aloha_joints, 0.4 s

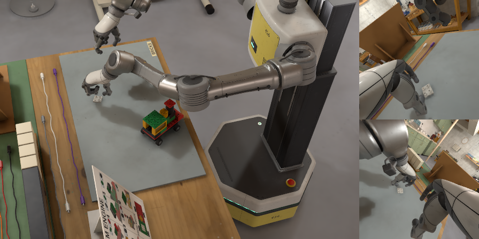R joints 73 70 -70 114 68 -56 42, 684 -233 163, 0 0 -100, 91 42 0, 34, tips 14 16 125, 16 86 126, 7 47 80, -11 44 71. L joints 87 21 -91 76 58 -51 66, 760 -102 52, -1 0 -100, -93 38 1, 22, tips 15 -24 122, 17 -77 124, 7 -47 80, -11 -44 71. Torso joints 600. Base. Camera 900 1288 1518, -22 -61 -76, -96 29 4
[1.524, 0.372, -1.595, 1.323, 1.018, -0.889, 1.153, 0.21, 0.015, -0.024, 0.122, 0.017, -0.077, 0.124, 0.007, -0.047, 0.080, -0.011, -0.044, 0.071, 1.279, 1.225, -1.217, 1.986, 1.186, -0.970, 0.740, 0.33, 0.014, 0.016, 0.125, 0.016, 0.086, 0.126, 0.007, 0.047, 0.080, -0.011, 0.044, 0.071, 0.600, 0.000, 0.000, 0.000]

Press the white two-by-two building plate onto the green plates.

[1.513, 0.338, -1.598, 1.283, 0.999, -0.878, 1.160, 0.21, 0.015, -0.024, 0.122, 0.017, -0.078, 0.124, 0.007, -0.047, 0.080, -0.011, -0.044, 0.071, 1.282, 1.223, -1.218, 1.982, 1.195, -0.976, 0.734, 0.33, 0.014, 0.016, 0.125, 0.016, 0.086, 0.127, 0.007, 0.047, 0.080, -0.011, 0.044, 0.070, 0.600, 0.000, 0.000, 0.000]
